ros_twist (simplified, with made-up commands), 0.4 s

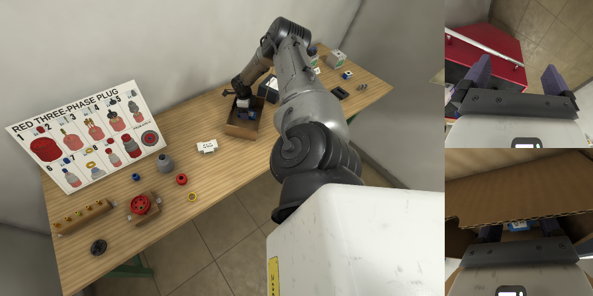R 112 -765 27, -20 4 -98, -19 -98 0, 68. L 399 356 260, 11 -10 -99, -55 -84 2, 94. Base. Head -85 57. Camera 166 -69 767, 5 -54 -84, -100 -9 0

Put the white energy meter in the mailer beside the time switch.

right_twist: {linear: {x: 0.028, y: 0.021, z: 0.174}, angular: {x: -0.05, y: 0.02, z: 0.20}}
right_gripper: {position: 0.088}
left_twist: {linear: {x: 0.000, y: 0.000, z: 0.000}, angular: {x: 0.00, y: 0.00, z: 0.00}}
left_gripper: {position: 0.094}
cmd_vel: {linear: {x: 0.000, y: 0.000}, angular: {z: 0.000}}
head: {pan: 0.00, tilt: 0.00}
